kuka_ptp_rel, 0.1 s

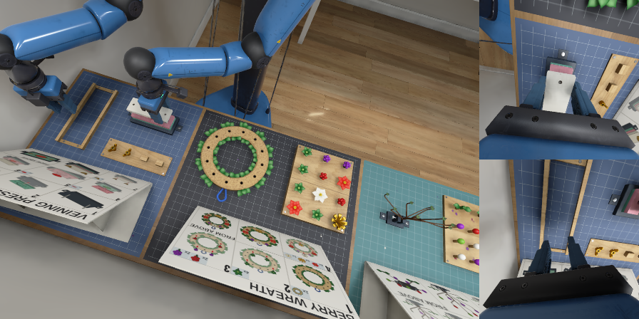R joints 10 31 74 0 -105 -43, 604 -309 112, 0 0 -100, -54 84 1, 34. L joints -38 18 87 0 -105 -39, 448 -72 81, 0 -1 -100, 98 22 0, 50. Torso joints 723. Base. Camera 693 300 758, -33 -9 -94, -50 86 9

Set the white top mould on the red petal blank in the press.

R: PTP_REL {A1 -0.02, A2 -0.02, A3 0.05, A4 -0.01, A5 -0.03, A6 0.02}
L: PTP_REL {A1 0.03, A2 -0.10, A3 -0.05, A4 0.01, A5 0.16, A6 -0.03}
L: GRIP(39.7)
